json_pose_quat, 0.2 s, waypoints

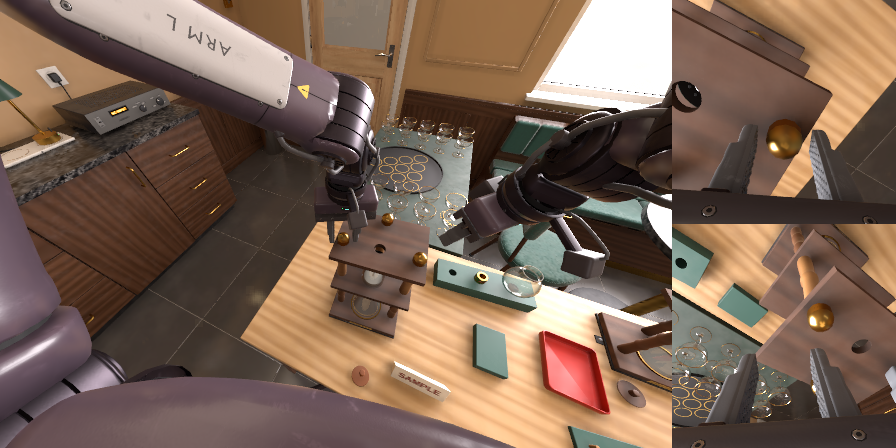R 413 -149 435, 28 19 -94, -56 83 1, 40. L 426 56 363, 0 0 -100, -26 97 0, 40. Base. Head 11 49. Camera 132 14 745, 64 13 -76, 19 -98 0
{"right": {"position": [0.413, -0.149, 0.435], "rotation": [0.164, -0.285, 0.943, 0.053], "gripper": 0.040}, "left": {"position": [0.426, 0.056, 0.363], "rotation": [0.001, 0.130, -0.991, -0.001], "gripper": 0.040}, "base": [0.000, 0.000, 0.000], "head": [0.195, 0.854]}

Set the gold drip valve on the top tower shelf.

{"right": {"position": [0.420, -0.165, 0.415], "rotation": [0.170, -0.248, 0.953, 0.047]}, "left": {"position": [0.426, 0.057, 0.382], "rotation": [0.002, 0.139, -0.990, -0.002]}}
